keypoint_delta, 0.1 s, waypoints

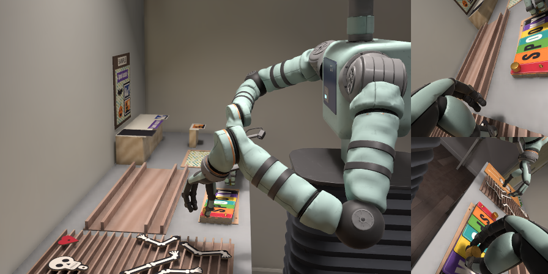R 88 448 1251, 0 100 1, -31 1 -95, 14, tips 13 26 104, 20 52 105, 5 53 105. L -4 421 968, -1 100 0, 73 1 -69, 32, tips 13 -17 104, 20 -62 105, 6 -62 105. Base. Camera 505, 1 25 97, 100 -2 0

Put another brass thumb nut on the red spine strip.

R491500451494501487507500510t500508498i499496499m500496498 L499500499502500502502500501t500500500i500500500m500501500 B500500500
